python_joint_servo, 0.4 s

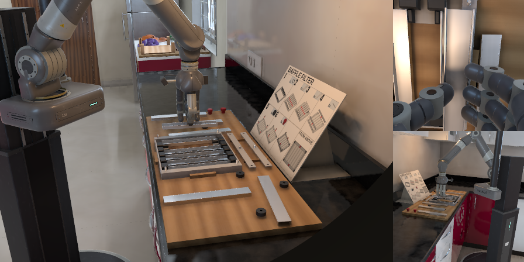R joints -12 33 41 116 -44 51 -72, 384 340 114, -3 -2 -100, -64 77 0, 10, tips 0 -18 176, 30 16 178, 0 16 178, -30 15 179. Torso joints 814. Base. Camera 1110 -828 586, -48 80 -36, 86 50 -3
arm.servo_j([-0.207, 0.579, 0.720, 2.026, -0.771, 0.894, -1.248])
arm.gripper.move(0.010)
arm.move_thumb(0.000, -0.018, 0.176)
arm.move_index(0.030, 0.016, 0.178)
arm.move_middle(0.000, 0.016, 0.178)
arm.move_ring(-0.030, 0.015, 0.179)
torso.move(0.814)
base.move(0.000, 0.000, 0.000)

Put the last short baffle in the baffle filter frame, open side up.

arm.servo_j([-0.121, 0.611, 0.678, 2.044, -0.789, 0.848, -1.326])
arm.gripper.move(0.000)
arm.move_thumb(0.000, -0.006, 0.172)
arm.move_index(0.030, 0.010, 0.176)
arm.move_middle(0.000, 0.010, 0.176)
arm.move_ring(-0.030, 0.008, 0.176)
